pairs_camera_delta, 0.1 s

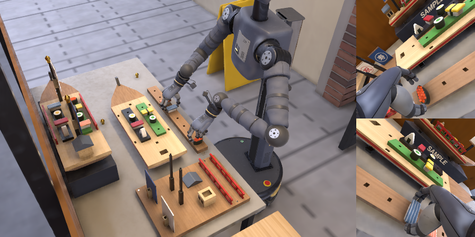R -37 -62 1825, 2 74 67, -88 33 -35, 57, tips 15 9 125, 23 82 125, 6 81 125, -10 40 64, -21 39 57. L 98 85 1629, 2 74 67, 87 -34 35, 58, tips 15 -10 125, 24 -84 126, 6 -84 125, -10 -40 66, -21 -39 59. Base. Camera 1205, -1 -74 -67

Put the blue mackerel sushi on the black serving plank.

R: position x=+0 y=-7 z=-6 grip=-15 thumb thumb_x=+1 thumb_y=+18 thumb_z=-2 index index_x=+0 index_y=-9 index_z=-1 middle middle_x=+0 middle_y=-10 middle_z=-2 ring ring_x=+0 ring_y=+0 ring_z=-3 little little_x=+1 little_y=+1 little_z=-3 | L: position x=+0 y=+0 z=+0 grip=-1 thumb thumb_x=+0 thumb_y=+0 thumb_z=+0 index index_x=+0 index_y=+0 index_z=+0 middle middle_x=+0 middle_y=+0 middle_z=+0 ring ring_x=+0 ring_y=+0 ring_z=-1 little little_x=+0 little_y=+0 little_z=+0 | base forward=+0 left=+0 turn_left=+0.0
